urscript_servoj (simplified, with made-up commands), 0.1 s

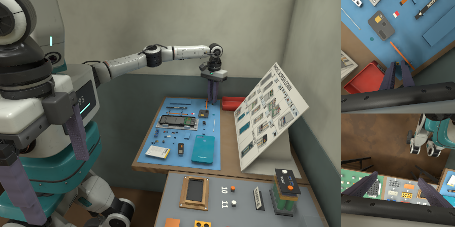R joints 10 134 22 108 -37 101 -152, 292 -330 285, 0 0 -100, 0 100 0, 128. L joints 100 45 -107 33 -77 90 -138, 568 535 29, 0 0 -100, -83 56 -1, 18. Torso joints 247. Base. Camera 522 -582 568, -14 86 -49, 99 14 -3
right: servoj([0.1743, 2.3416, 0.3807, 1.8828, -0.6466, 1.7636, -2.6451])
right: rq_move(0)
left: servoj([1.7397, 0.7895, -1.8694, 0.5730, -1.3516, 1.5725, -2.4050])
left: rq_move(219)
set_torso([0.247])
set_base([0.000, 0.000, 0.0000])

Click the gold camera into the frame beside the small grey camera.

left: servoj([1.7377, 0.7810, -1.8724, 0.5717, -1.3549, 1.5741, -2.4070])
set_base([0.000, 0.000, -0.0003])
